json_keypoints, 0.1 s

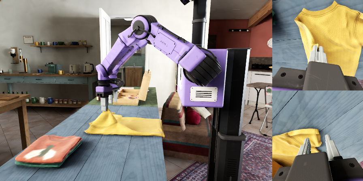R 559 -208 901, 0 1 -100, -41 -91 -1, 42. L 534 32 918, -2 9 -100, -23 -97 -8, 4. Base. Camera 223 940 1197, 15 -97 -19, -99 -15 0
{"right": {"points": [558.8, -209.3, 1020.8, 571.9, -180.3, 901.1, 546.5, -236.7, 900.6]}, "left": {"points": [536.0, 21.2, 1037.3, 531.3, 20.5, 916.8, 536.9, 43.7, 918.8]}, "base": [0.0, 0.0, 0.000]}

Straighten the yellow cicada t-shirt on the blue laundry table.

{"right": {"points": [544.0, -228.3, 1021.1, 557.3, -200.1, 901.2, 529.3, -255.2, 901.1]}, "left": {"points": [536.9, -6.2, 1014.0, 531.6, -2.0, 893.5, 539.4, 21.0, 896.5]}, "base": [-0.1, -0.1, 0.000]}
